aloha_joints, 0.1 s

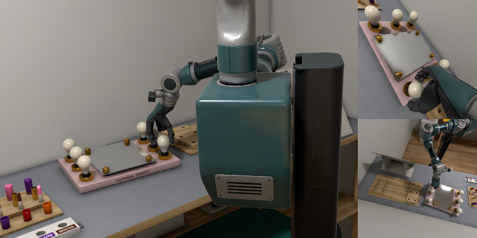R joints 62 100 -79 93 86 -52 19, 386 -572 92, -23 9 -97, 90 -37 -25, 58, tips 15 10 124, 24 83 125, 6 83 125, -10 40 66, -21 39 59. Torso joints 679. Base. Camera -60 856 677, 25 -91 -32, -97 -24 -7
[1.080, 1.739, -1.374, 1.617, 1.505, -0.903, 0.327, 0.61, 0.015, 0.010, 0.124, 0.024, 0.083, 0.125, 0.006, 0.083, 0.125, -0.010, 0.040, 0.066, -0.021, 0.039, 0.059, 0.679, 0.000, 0.000, 0.000]

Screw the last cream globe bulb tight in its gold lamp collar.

[1.095, 1.715, -1.380, 1.516, 1.774, -0.916, -0.315, 0.61, 0.015, 0.009, 0.124, 0.024, 0.083, 0.125, 0.007, 0.084, 0.125, -0.010, 0.040, 0.066, -0.021, 0.039, 0.059, 0.679, 0.000, 0.000, 0.000]
